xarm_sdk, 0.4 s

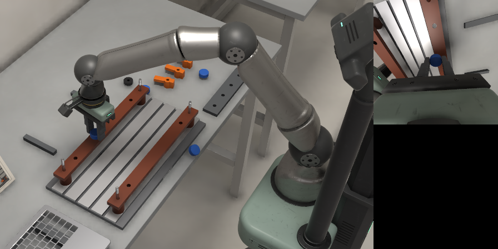R 556 252 100, 0 -1 -100, 99 -13 0, 31. Base. Camera -190 1128 1349, 32 -60 -73, -85 -52 5
arm.set_servo_cartesian([556.2, 251.7, 99.9, -179.9, 0.4, 82.3])
arm.set_gripper_position(237)
base.move(0.0, 0.0, 0.0)

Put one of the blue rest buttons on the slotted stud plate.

arm.set_servo_cartesian([570.7, 324.9, 90.2, -180.2, -0.1, 90.8])
arm.set_gripper_position(191)
base.move(0.0, -0.1, 0.0)
